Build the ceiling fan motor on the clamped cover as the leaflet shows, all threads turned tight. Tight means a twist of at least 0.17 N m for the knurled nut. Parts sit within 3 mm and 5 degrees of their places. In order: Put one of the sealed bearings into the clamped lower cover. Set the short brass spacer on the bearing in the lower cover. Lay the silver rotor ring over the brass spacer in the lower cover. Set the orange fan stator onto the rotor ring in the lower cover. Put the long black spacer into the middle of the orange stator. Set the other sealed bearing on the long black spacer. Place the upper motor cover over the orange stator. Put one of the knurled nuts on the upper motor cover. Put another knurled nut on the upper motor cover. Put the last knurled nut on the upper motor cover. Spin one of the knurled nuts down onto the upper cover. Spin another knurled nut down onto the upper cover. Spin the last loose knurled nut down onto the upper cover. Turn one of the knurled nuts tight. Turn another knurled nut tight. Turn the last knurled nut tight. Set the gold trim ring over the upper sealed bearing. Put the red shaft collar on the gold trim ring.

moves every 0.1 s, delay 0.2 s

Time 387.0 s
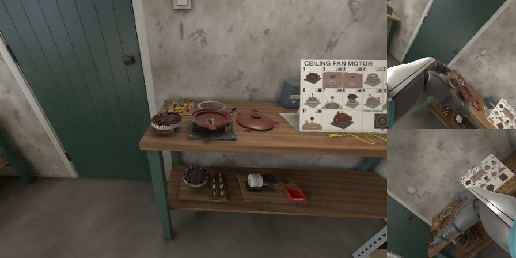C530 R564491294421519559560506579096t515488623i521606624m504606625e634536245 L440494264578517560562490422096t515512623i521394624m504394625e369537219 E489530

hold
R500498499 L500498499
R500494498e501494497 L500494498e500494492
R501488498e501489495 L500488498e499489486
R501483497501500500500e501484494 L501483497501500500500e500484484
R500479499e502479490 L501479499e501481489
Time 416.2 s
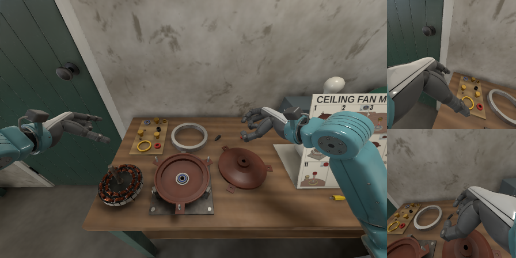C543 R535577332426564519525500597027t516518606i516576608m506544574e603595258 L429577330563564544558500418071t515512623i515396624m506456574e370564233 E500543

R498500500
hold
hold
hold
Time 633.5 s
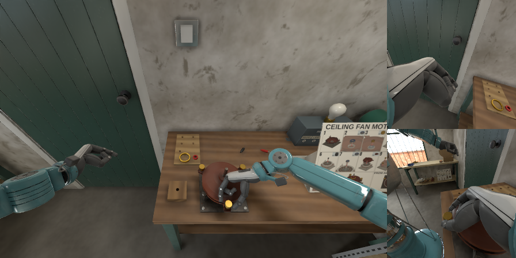C543 R529632299474571434407499536019t515523624i515571626m506543574e607584270 L428608329562564545558500419000t521456580i518452624m506456574e366557235 E500543

hold
hold
hold
R500501500t500504500i500496500
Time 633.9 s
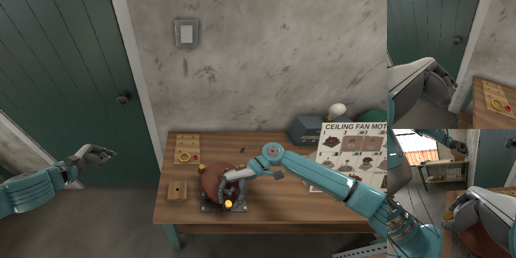C543 R529632299476571433406499533019t515523624i515571626m506543574e606584270 L427608329562564545558500419000t521456580i518452624m506456574e366557235 E500543

R500502500t500505500i500494500
R500502500t500505500i500494500
R500502500t500505500i500494500
Rt500499500i500494500
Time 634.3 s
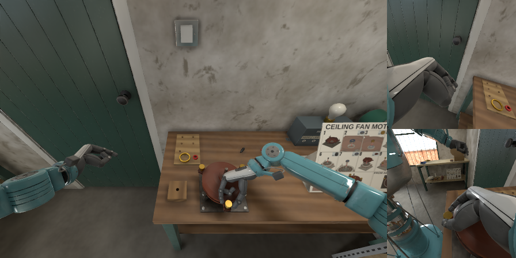C543 R530633299476571433406500533013t515527625i515566626m506543574e606584270 L427608329562564545558500419000t521456580i518452624m506456574e366557235 E500543

R500500500500502500500t500501499i500497499
R501500499500514500500t501514496i502487495m500500498
R503501498500528499500t502527491i504476490m500500497
R505501497500535500500t504535486i506470486m500500497
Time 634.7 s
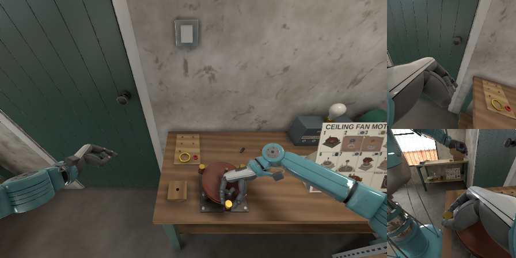C543 R529633299472571435408500540011t515527624i516562625m506543574e609584268 L428608328562564545558500419000t521456580i518452624m506456574e366557235 E500543

R504501497500536500500m500500497
R503501497500534500500i506470486m500500497
R503501497500532500500m500500497
R502501496500528500500m500500497
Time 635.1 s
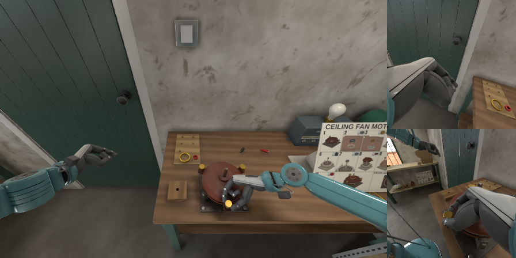C543 R530633299444571457439500579009t515529624i515562625m506544570e621579253 L427608329562564545558500419000t521456580i518452624m506456574e366557235 E500543

R500500496500523501500e507499478
R499500496500520501500m500500497e499515469
R499500497500519500500
R500500499500513500500i506469485m500500497
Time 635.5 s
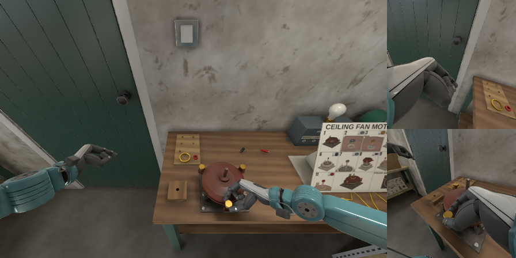C543 R530633298432571479470500595008t514530624i515562625m507544567e624578242 L427608329562564545558500419000t521456580i518452624m506456574e366557235 E500543

hold
hold
Rm500501498
hold
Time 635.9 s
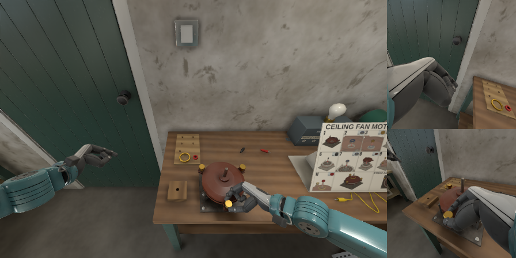C543 R530633298430571487481500598008t514530624i516563625m507544564e623582236 L427608329562564545558500419000t521456580i518452624m506456574e366557235 E500543

R498500499500506500500
R498500497500516500500
R498500496500525500500
R498500496500529500500
R498500496500529500500
